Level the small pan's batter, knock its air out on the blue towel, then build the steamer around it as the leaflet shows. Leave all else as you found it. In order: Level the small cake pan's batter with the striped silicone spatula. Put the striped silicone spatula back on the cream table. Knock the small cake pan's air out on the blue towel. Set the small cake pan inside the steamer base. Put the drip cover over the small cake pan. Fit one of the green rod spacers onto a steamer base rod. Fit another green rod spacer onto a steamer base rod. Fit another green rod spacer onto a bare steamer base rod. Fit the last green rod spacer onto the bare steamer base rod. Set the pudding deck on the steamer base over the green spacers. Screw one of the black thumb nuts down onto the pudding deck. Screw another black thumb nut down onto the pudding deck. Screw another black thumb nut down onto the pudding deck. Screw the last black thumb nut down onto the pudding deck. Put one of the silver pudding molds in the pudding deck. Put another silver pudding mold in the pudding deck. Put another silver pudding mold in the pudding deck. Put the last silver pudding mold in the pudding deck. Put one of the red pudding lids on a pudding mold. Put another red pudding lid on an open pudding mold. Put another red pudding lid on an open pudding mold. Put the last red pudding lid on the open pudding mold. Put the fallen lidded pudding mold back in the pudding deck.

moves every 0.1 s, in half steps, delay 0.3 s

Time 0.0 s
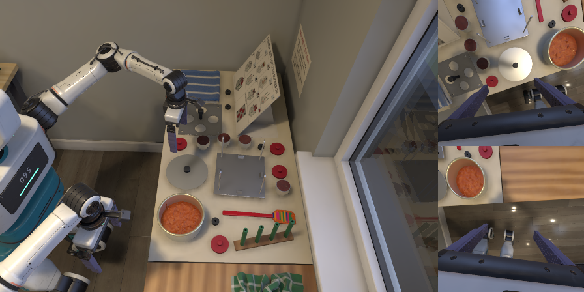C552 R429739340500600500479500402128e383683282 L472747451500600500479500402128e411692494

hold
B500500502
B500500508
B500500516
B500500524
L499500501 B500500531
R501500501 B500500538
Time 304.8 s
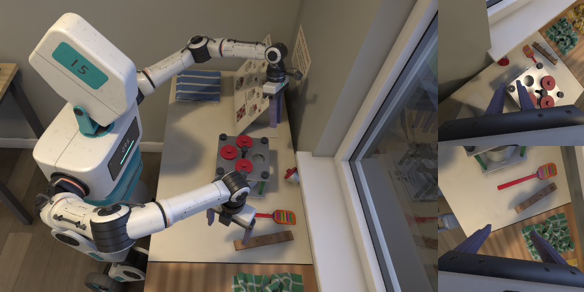C552 R516750358500600500587500450110e450673324 L564736457513592462449473418030e490695515

L516564485496494496500e503528508
L508572494498498496500e498524514
L507572495
L505574497500500497500
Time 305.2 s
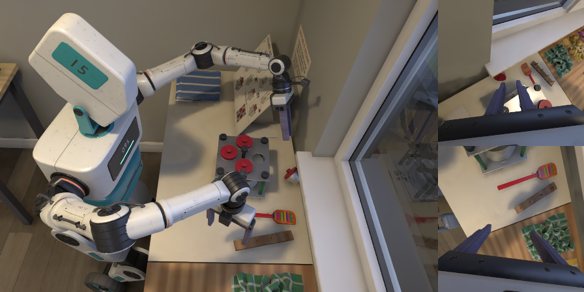C552 R516750358500600500587500450110e450673324 L573741446522586453460465416030e493699511

L507572495
L507572495500500497500
L507570495
L505568497500500497500e505522497
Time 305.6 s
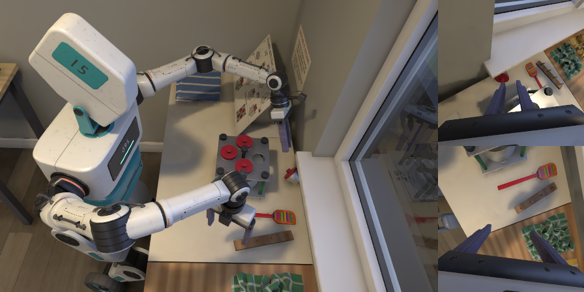C552 R516750358500600500587500450110e450673324 L575756445524585453460465415030e493705513

L510558498503504497500
L511550499503508497500
L513542501504510496500
L514534502504512496500
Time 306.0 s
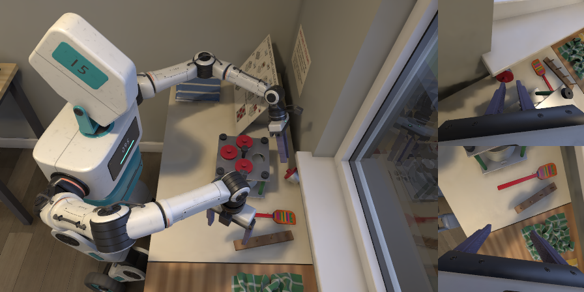C552 R516750358500600500587500450110e450672324 L577772444526584453459465416030e494712513

L510518501503508497500
hold
hold
hold
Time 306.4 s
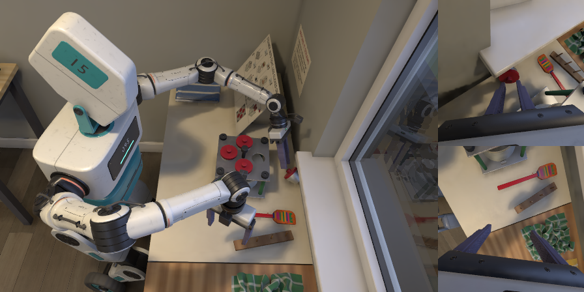C552 R516750358500600500587500450110e450672324 L579781444524585453452469418030e496716509

L504508496
L508518491503498500500
L508522488
L505518491501498501500
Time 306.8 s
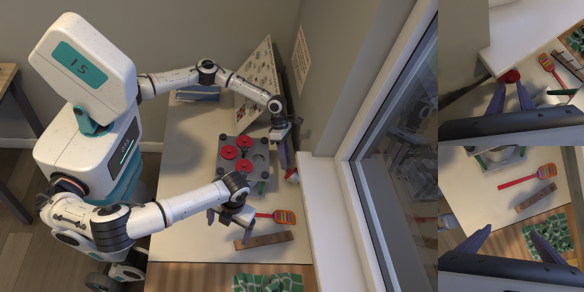C552 R516750358500600500587500450110e450672324 L580782444524585453451469418030e496717509

L504510496501498501500
hold
L500500500
L500500500500500500470
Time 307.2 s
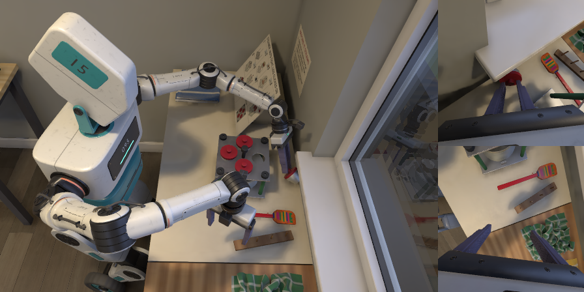C552 R516750358500600500587500450110e450672324 L581786442525586455452470417030e498718505

hold
hold
hold
hold
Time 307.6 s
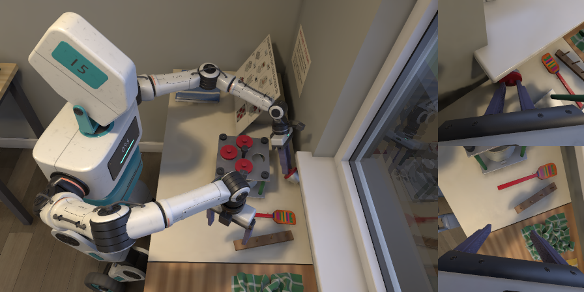C552 R516750358500600500587500450110e450672324 L582786442525586456452471417030e498718505

hold
hold
hold
L491490498500502503500
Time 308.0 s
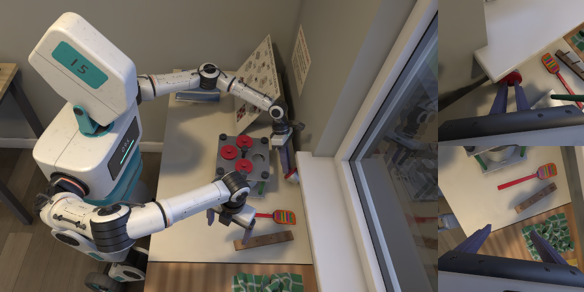C552 R516750358500600500587500450110e450672324 L582786442525586455452471417018e498718505

L481482491500506508500
L471480479501514514500
L462484471503520521500
R500500500 L457482470501520525500
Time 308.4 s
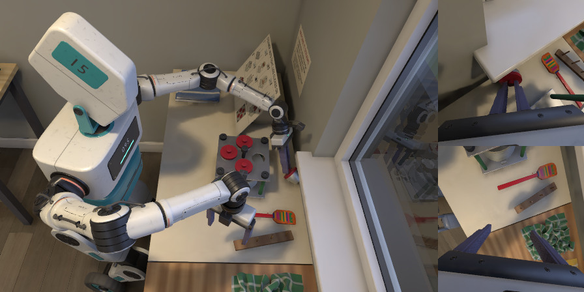C552 R516750358500600500587500450110e450672324 L581786442523586456452470417018e498718505

L459472474498516523500
L473454492495504517500
Re500502500 L486436512494490513500e499472507
L493424523491484513500e495468520
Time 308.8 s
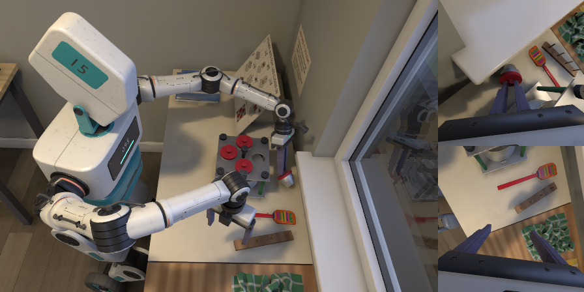C552 R516750358500600500587500450110e450672324 L574783437508589455448465422018e501717496

L494422524489482512500e493470526
L496420526489480512500e493470526
L496420526491480513500
L496418526489482512500
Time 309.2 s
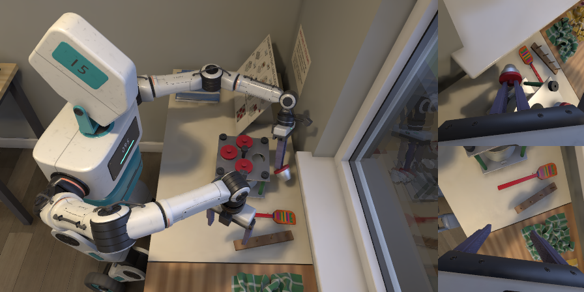C552 R516750358500600500587500450110e450673324 L569771437497587451453456424018e501712496

L496420526491482510500
L496424526491480513500
L493430520492478515500
L491450510495476517500
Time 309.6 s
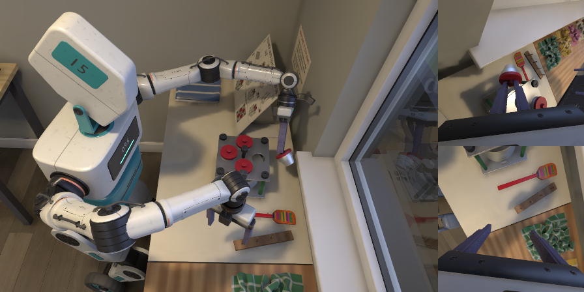C552 R516750358500600500587500450110e450672324 L568752443496582443471445422018e499706501

L486472504498474523500
L484488497501474525500
L484496494503474527500e496488502
L483500492504474525500
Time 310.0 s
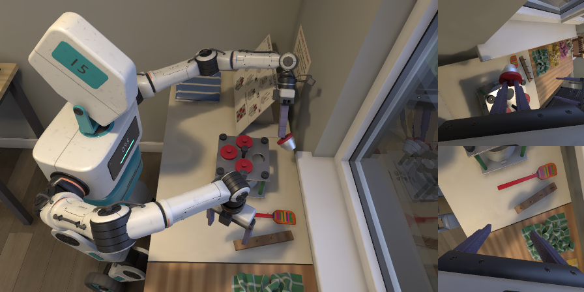C552 R516750358500600500587500450110e450672324 L566737447498579439490439422018e497701505

L483500492504474525500
L483502492504474525500
L482504490504474525500
L482504490504474525500
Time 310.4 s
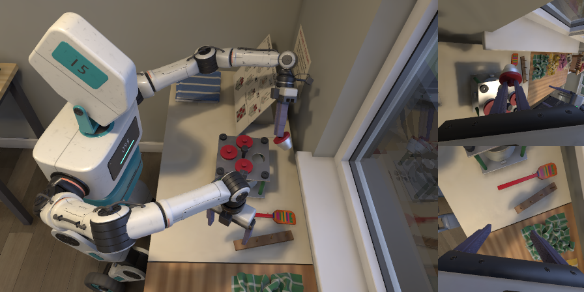C552 R516750358500600500587500450110e450673324 L563736446494579439518441421018e496699506

L482504490503474527500
L482502490503474527500
L482504490504474525500
L481504491504474525500
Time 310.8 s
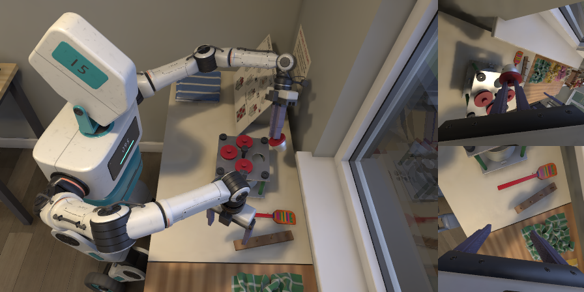C552 R516750358500600500587500450110e450672324 L559737444491580441544450426018e495699507

L481502491504474525500
L484502491504474525500
L482502490504474525500e497492503
L482504490504474525500
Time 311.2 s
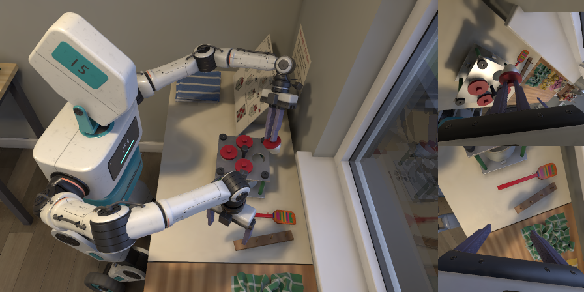C552 R516750358500600500587500450110e450672324 L555738442487579441567463436018e495699508

L482502490504474525500
L482502490504474525500
L484504491504476525500
L487502494503482521500
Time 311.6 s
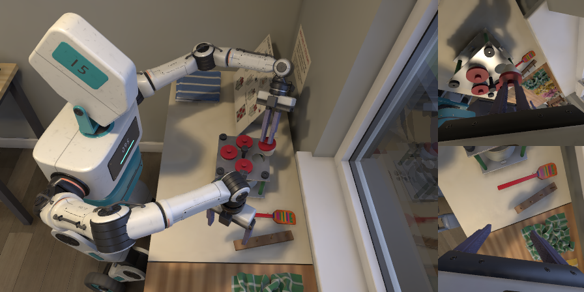C552 R516750358500600500587500450110e450673324 L551739440484579440584480450018e494698509

L491502495501486514500
L494500497502492507500
hold
L500498500
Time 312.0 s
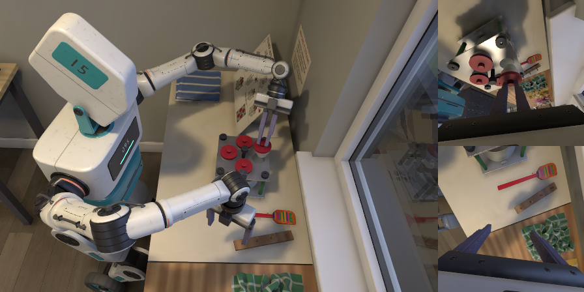C552 R516750358500600500587500450110e450673324 L548739438480577439594497465018e494698509

hold
L500502500
L500518500
L499532501
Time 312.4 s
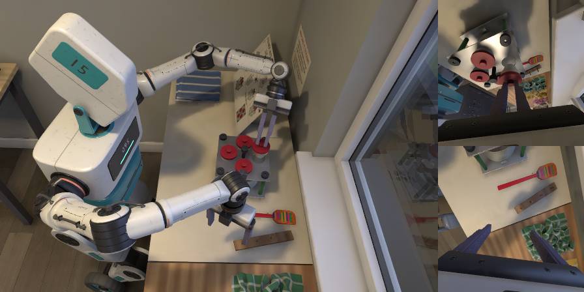C552 R516750358500600500587500450110e450673324 L547739437480577439595500469018e494698510

L499534501
L499530499
L499526499
L500524500e501504501
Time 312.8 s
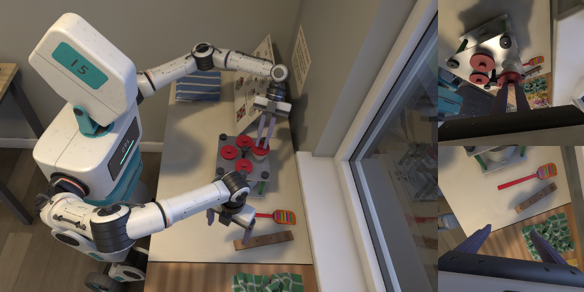C552 R516750358500600500587500450110e450673324 L547743437480577439595500469018e494700511

L500524500e497500503
L500520500500500500512e499502501
L500512500500500500500e499504501
L501504501e499502501
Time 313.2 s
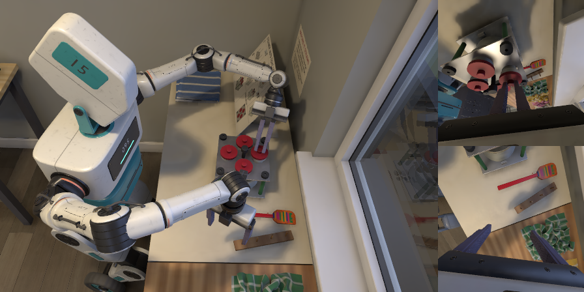C552 R516750358500600500587500450110e450673324 L547749437480577439595500469018e494702512

Le500500500
hold
hold
hold
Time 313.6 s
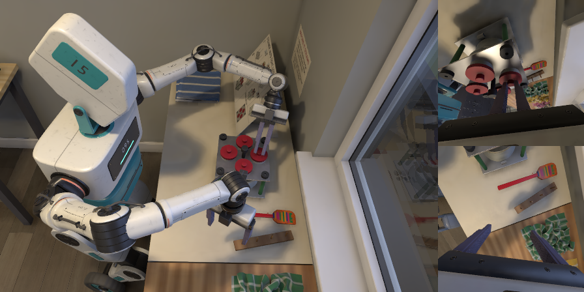C552 R516750358500600500587500450110e450673324 L547752437480577439595500469018e494703512

hold
L497470500
L490440499504500498540
L459426501518504492540
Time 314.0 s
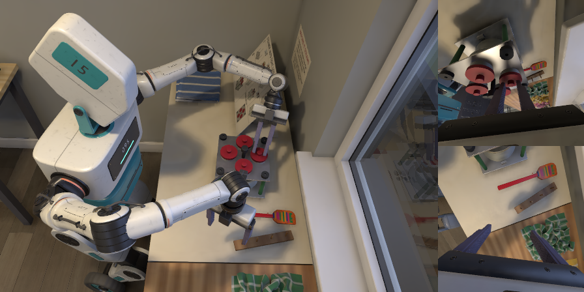C552 R516750358500600500587500450110e450673324 L547752437480577439595500469030e494703512

L424428501535506485540
L400438504546508482540
L388448504553508480540e466422499
L388454504553510480540e468418482
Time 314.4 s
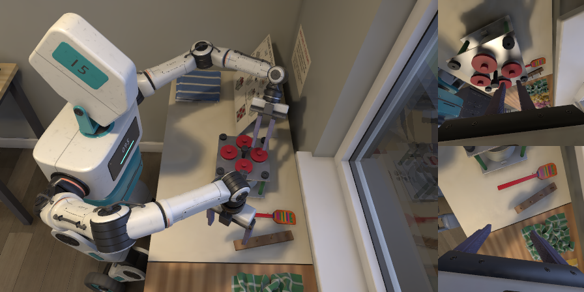C552 R516750358500600500587500450110e450673324 L545744437481579441595500468030e492697513

L394456504550510480500
L415464504540508485500
L441472503529504491500
L469486502515502498500
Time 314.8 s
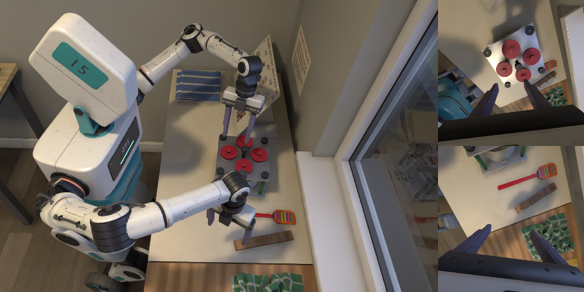C552 R516750358500600500587500450110e450673324 L520730438493597477592498462080e484680513

L489496501
hold
hold
hold
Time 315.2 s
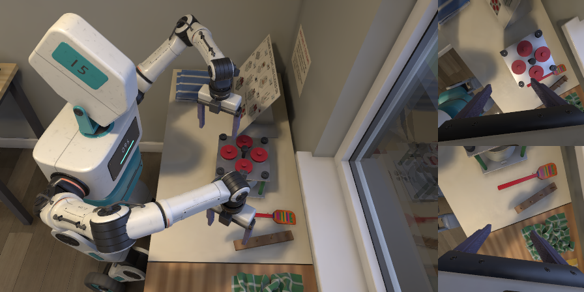C552 R516750358500600500587500450110e450673324 L507724438501600500591499458110e481671507

hold
hold
hold
hold
